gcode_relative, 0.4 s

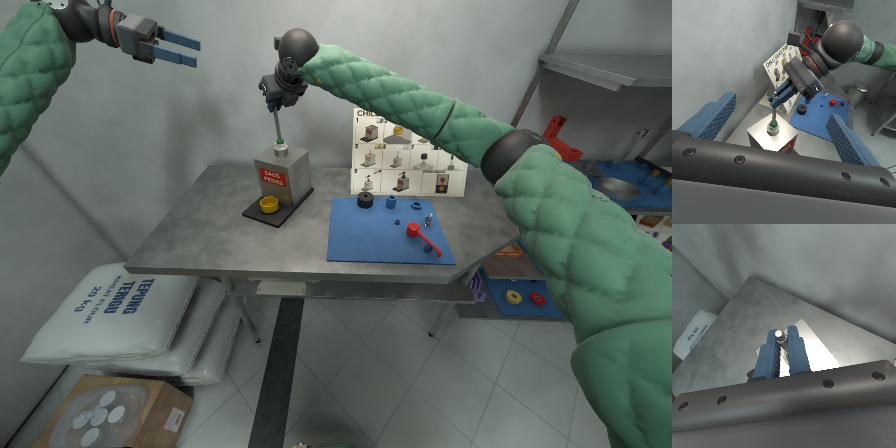R 888 213 316, 54 50 -68, 68 -74 0, 11. L 811 360 454, 33 -89 -32, -94 -31 -13, 110. Base. Camera 148 8 540, 74 2 -68, 4 -100 0

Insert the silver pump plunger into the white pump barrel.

T1 G91 G1 X0.9 Y0.5 Z-45.6 A0.0 B0.0 C0.0 S0.0
T2 G91 G1 X0.2 Y0.6 Z-0.3
